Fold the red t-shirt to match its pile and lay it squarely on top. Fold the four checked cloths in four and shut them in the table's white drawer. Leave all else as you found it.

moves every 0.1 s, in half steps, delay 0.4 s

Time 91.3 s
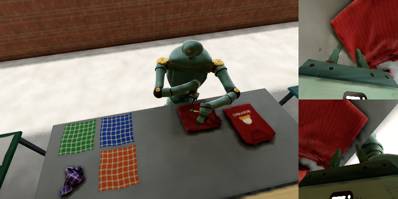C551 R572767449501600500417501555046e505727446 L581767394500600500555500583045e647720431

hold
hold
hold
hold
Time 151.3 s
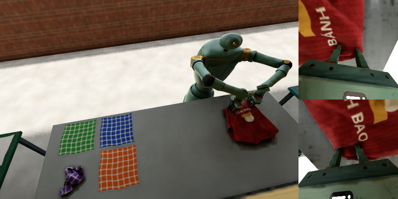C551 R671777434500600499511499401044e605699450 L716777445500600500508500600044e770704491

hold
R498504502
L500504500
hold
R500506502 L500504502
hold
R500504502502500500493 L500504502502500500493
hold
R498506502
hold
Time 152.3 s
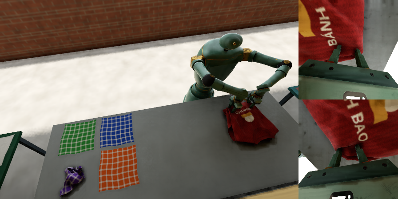C551 R671777434500600499511499401044e605699450 L716777446500600499508501600044e770704491

R500504504502500500496 L500504502500500500496
hold
R498506504502500500493 L502504500502500500494
hold
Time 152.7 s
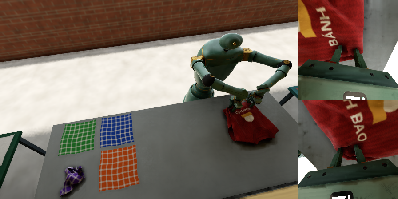C551 R671777434500600499511499401037e605699450 L716777446500600500507500600037e770704491

hold
R500504502
R500504502502500502496 L500506502500500498495
hold
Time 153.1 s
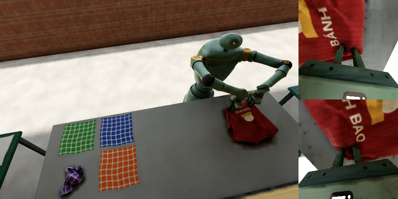C551 R671777434500600499511499401028e604699449 L716777445500600500507500600028e770704491

R498506504502500500494 L502504502500500500494
hold
hold
hold
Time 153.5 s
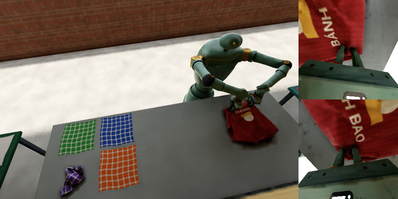C551 R671777434500600499511499401024e605699450 L716777445501600500507500600024e770704490

R500504502502500502494 L500504500502500500495
hold
R498506504
R498506504
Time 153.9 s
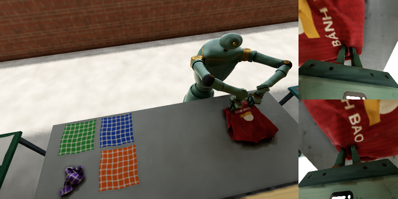C551 R671777434500600499511499401014e604699449 L716777446500600500507500600014e770704491

R500500500500500500500 L500500500
hold
hold
hold
hold
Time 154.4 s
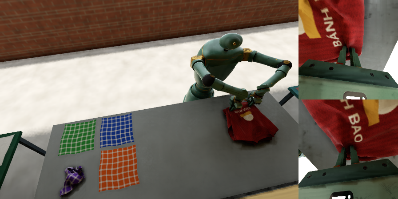C551 R671777434500600499511499401014e605699450 L716777445500600500507500600014e770704491

R500502500500500500493 L500502500500500500493
R500504500500500500493 L500502500500500500493
L500504500500500500493
R500504502 L500504502500500500495
L500504502
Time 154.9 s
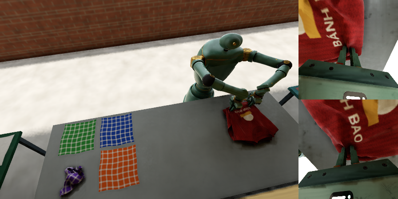C551 R671776434500600499511499401013e605699450 L716777445500600500507500600014e770704491

R500506502
hold
hold
L500506500
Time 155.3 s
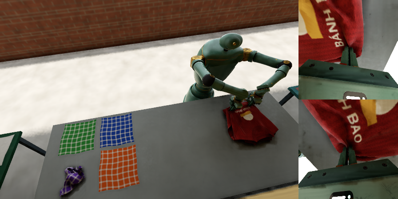C551 R671777434500600499511499401005e605699450 L716777445500600500507500600002e770704491

hold
L500504502
R500504500
hold
R500506502
hold
hold
R500504500
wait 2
R500506502
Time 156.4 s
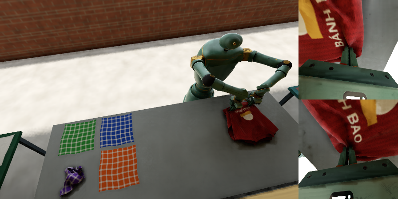C551 R671777434500600499511499401005e605699450 L716777445500600500507500600002e770704491

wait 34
R498496504502498500500 L497496506500498500500
R493486507502494500500 L492486513500494500500
R485480508502490500500 L479478524502490500500
R477478507502488500500 L466474532502486500500
R471486503502486500500 L458482533500484500500
R470494499502482500500 L454494533500482500500
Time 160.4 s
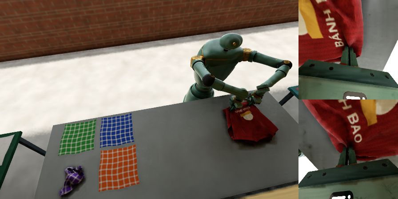C551 R670775434500600500514500401005e604698450 L715776447500600500504500600002e770703491

R468498494502482500500 L450500530502482500500
R465500492500482500500 L448500528502482500500
R463502492500484500500 L447500524500482500500
R463502492500484500500 L445500522500484502500
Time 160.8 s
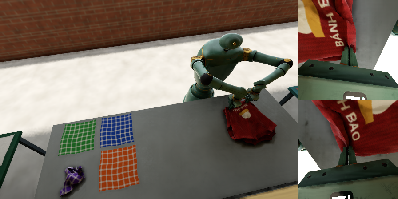C551 R665773435500600501525501403005e599696450 L706773454500600500492500600002e767699490

R463502490500484502500 L443502520500486502500
R463502490500484502500 L442502517500484500500
R465502490500484500500 L444502514500482500500
R467502490500482500500 L447502510500482500500
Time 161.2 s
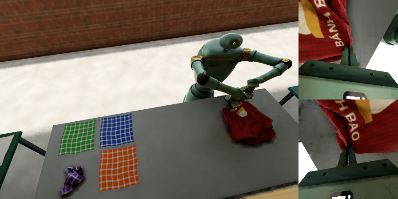C551 R658773433500600501535500406005e592696451 L697773458500600500482500598002e760696485

R471504491500480500500 L449502506500480502500
R475504489500478500500 L451504504500476502500
R476504485500478500500 L449504502500476500500
R476504481500478502500 L445504502500476500500
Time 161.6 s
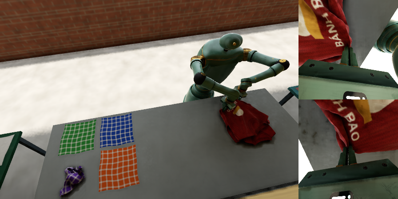C551 R650774430500600500548500412005e586695452 L684774461500600500468500595002e750694480

R474506479500478502500 L443506502500476500500
R474506479500478500500 L444506500500476502500
R474506479500478500500 L442506499498476502500
R476506477500478500500 L440508499498478502500
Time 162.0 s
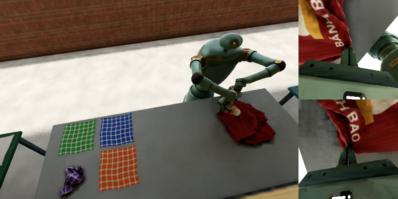C551 R646775427500600500560500420005e583696452 L674775461500600501454500589002e740693477

R476508477500480500500 L442508497500478500500
R476508477500482500500 L442508495500478500500
R478508477500482502500 L442506495500480500500
R480506478500482502500 L444506496500480502500
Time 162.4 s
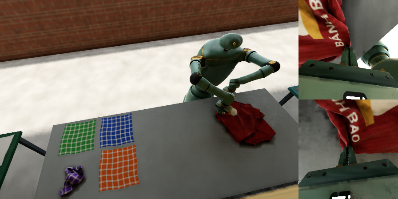C551 R640776422500600500573500432005e580697453 L660777461500600500438500579002e728692474

R484506482500484500500 L454506497500484502500
R487504486500488500500 L466504496498488502500
R493502493 L482502498
L494500501
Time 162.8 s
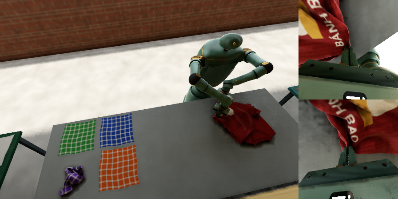C551 R635778417499600501581501442005e579698453 L649778460500600501427499569002e715694473

L500498502500500500500
hold
hold
hold
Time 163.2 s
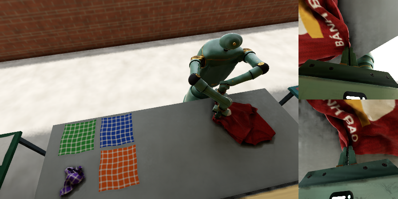C551 R634779416499600501584501445005e578699453 L645779460499600500425500566002e711695474

B500498501
B499493503
B498487506
B497482508
B497477511
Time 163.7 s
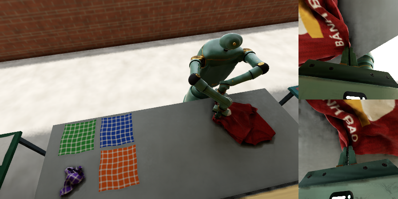C551 R634779416499600500584501445005e578699453 L645779460500600500425500566002e711694474

B496472513
B495466516
L498500502 B495462517
B494457519
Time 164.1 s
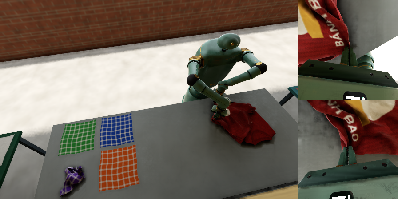C551 R630779415499600500585501447005e574699451 L640779459499600500423500564002e706694475

B494454521
B493450523
B493447524
B493444526
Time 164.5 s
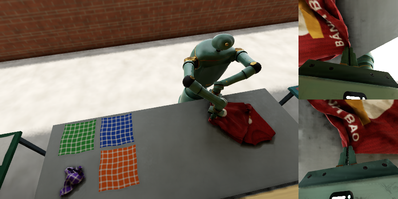C551 R622779413499600500587501451005e564699446 L630779458500600500420500561002e694694476

B493443527
B492441527
B492440527
B493440527
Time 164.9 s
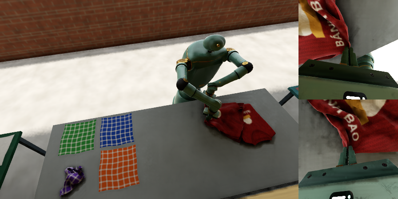C551 R609779409499600500591501458005e550699438 L613779454500600500416500554002e678694478

B493440528
B492440528
B492441527
B493443525
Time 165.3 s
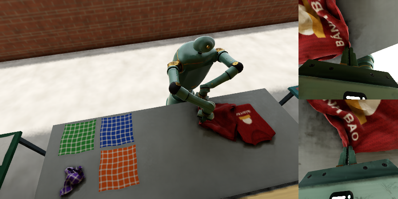C551 R596779404499600500594501466005e535699428 L597779449500600500412500547002e660694478

B493445525
B493448524
B493452522
B494455520
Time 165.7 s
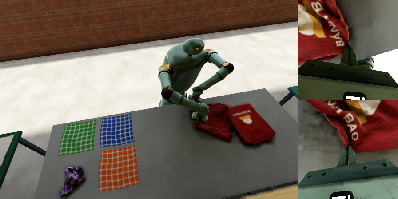C551 R586779399499600500596501472005e522699418 L583779444500600500409500541002e642694477

B495458519
B495463517
B495468515
B496474512
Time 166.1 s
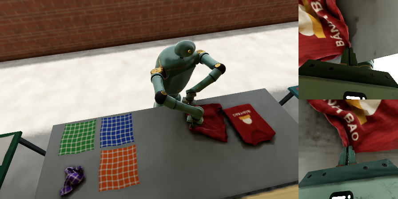C551 R575779393499600500598501479005e511699408 L569779438500600500406500534002e627694475

B497479510
B498484508
B499489505
hold
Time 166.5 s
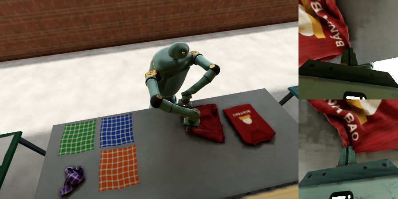C551 R570779389499600500599501483005e504699401 L562779434500600500405500531002e617694473

hold
hold
hold
hold
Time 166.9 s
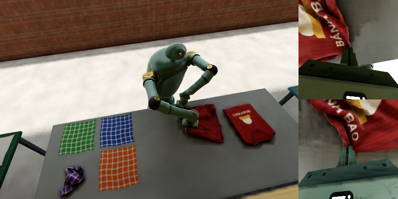C551 R567779387499600500599501484005e502699398 L559779432500600500404500529002e614694472

R500514502 L500514502
R500526502500500500524 L500526502500500500526
R500522500 L500522500
R500508500
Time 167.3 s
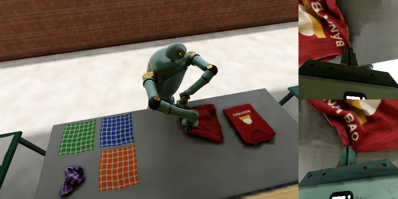C551 R568779387499600500599501484005e502699398 L560779432500600500404500529002e614695472

hold
hold
hold
hold
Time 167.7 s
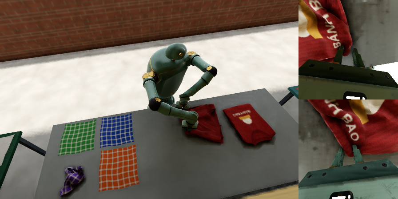C551 R568783387499600500599501484029e502701398 L560783432500600500404500529028e614697471

hold
hold
L500500502
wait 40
R500498502500502500512 L498498500500502500512
R500496502500508500500 L500496500500506500500
R500490500500516500500 L500490502500512500500
R500476496500524500500 L500476502500520500500
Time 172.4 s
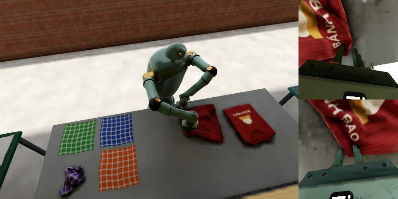C551 R568783387499600500599501484029e502701398 L560783432500600500404500529028e614697471

R501460494498530498500 L500460500500528500500
R501446492498534498500 L500446500500530500500
R501440492498534500500 L500440502500528498500
R501444492500534500500 L500444502500528498500
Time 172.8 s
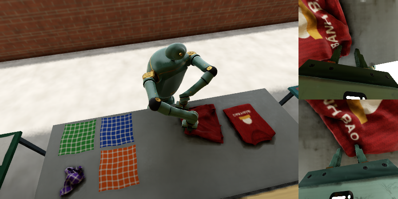C551 R568780387499600501597501474041e502700398 L560780432499600500407499537040e614697471

R501452492500534500500 L498452500500530500500
R499460490500534500500 L498462500500530500500
R499466490500534500500 L498468498500530500500
R499468490498534500500 L496470498500530500500
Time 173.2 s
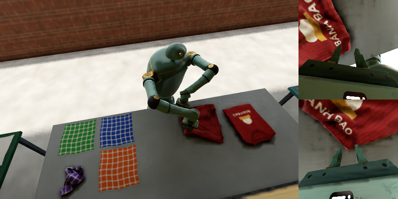C551 R568770386500600500589500454041e500694399 L560770432500600500416500554040e616692473

R497468490498534500500 L496470498500530500500
R497468488500534500500 L496468498500530500500
R496466485500534500500 L494466497500530500500
R496466485500534500500 L494466495500530500500
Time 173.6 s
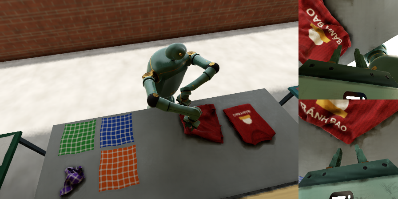C551 R568762384500600500575500434041e500691400 L560762432500600500430500571040e617691474

R496464483500534500500 L493464495500530500500
R496462481498534500500 L493464495500530500500
R494462481498534500500 L494462495500532498500
R494462481498534500500 L494460495500532498500
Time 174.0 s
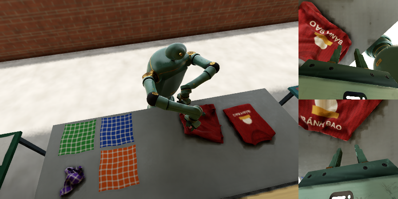C551 R567756381500600500556500417041e499689401 L559756431500600500447500585040e617690474

R494462481500532500500 L493462495500530500500
R496468485500526500500 L492470497500524500500
R497476490500520500500 L494478497500516500500
R499486494 L498488498500508500500
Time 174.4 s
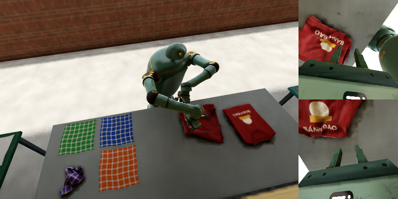C551 R566747376500600500531500405041e499686402 L557747430500600500471500596040e615688474

L500494500
L500498502
hold
R498498502
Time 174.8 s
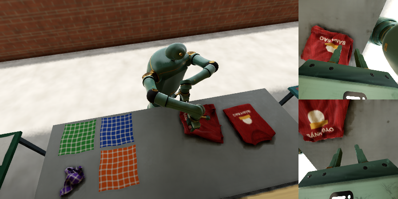C551 R565742374500600500517500401041e500684403 L556742429500600500483500598040e614687474

hold
B501501500
B503505500
B505511500
B508518500
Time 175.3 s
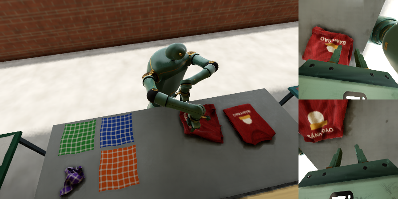C551 R565742374500600500517500401041e500684403 L556742429500600500483500599040e614687474

B511523500
B514528500
B516533500
B518537499
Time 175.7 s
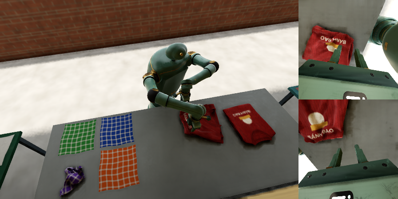C551 R568742374500600500517500401041e504684404 L559742430500600500483500599040e618687475

B520541499
B521543500
B522544500
B522546500
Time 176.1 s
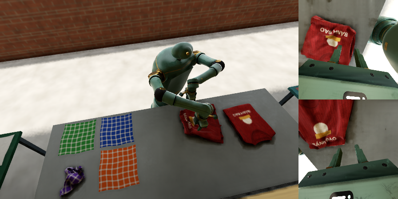C551 R582742376500600500517500401041e519684406 L573742432500600500483500599040e633687477

B522545500
B522544500
B521543500
B519540500
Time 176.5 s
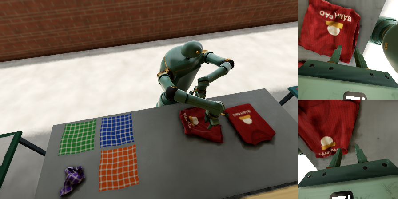C551 R602742379500600500517500401041e539684409 L593742435500600500483500599040e653687480

B517536500
B515532500
B513527499
B511521499
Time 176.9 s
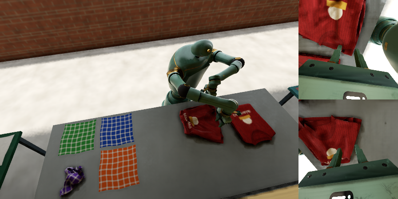C551 R622742383500600500517500401041e558684412 L613742438500600500483500599040e672687483

B508516500
B504510500
hold
hold
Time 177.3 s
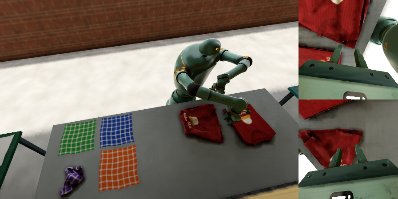C551 R636742385500600500517500401041e571684414 L627742441500600500483500599040e685687485

hold
hold
hold
hold
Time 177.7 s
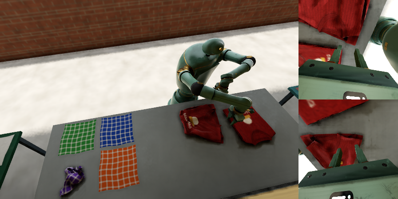C551 R639742386500600500517500401041e573684415 L630742441500600500483500599040e688687486

hold
R494516497500504500500 L496516504500498500500
R489536491500508500500 L493536505500496500500
R480558484500512500500 L489558509500494500500
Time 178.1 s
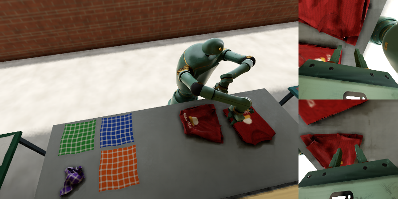C551 R639742386500600500517500401041e573684415 L630742441500600500483500599040e688687486

R474572479500516500500 L487572511500492500500
R472580479500518500500 L483582512500492500500
R474582479500520500500 L483582512500490500500
R474582479498524500500 L484582512500490500500
